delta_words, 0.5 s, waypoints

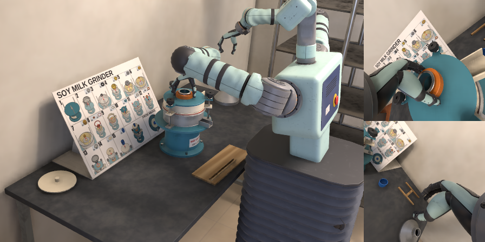R 246 638 1966, 0 100 0, -93 0 38, 39, tips 12 13 104, 20 65 105, 5 65 106. L 45 723 1639, 2 100 0, 95 -2 -30, 73, tips 13 2 105, 20 -88 105, 6 -79 105. Base. Camera 978, 2 46 89, 100 -5 0

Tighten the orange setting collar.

R near 1 tipaway 0 open 1t500500500i499500500 L up 1 cw 28 close 21t501482501i500511503m500509500 B500500500
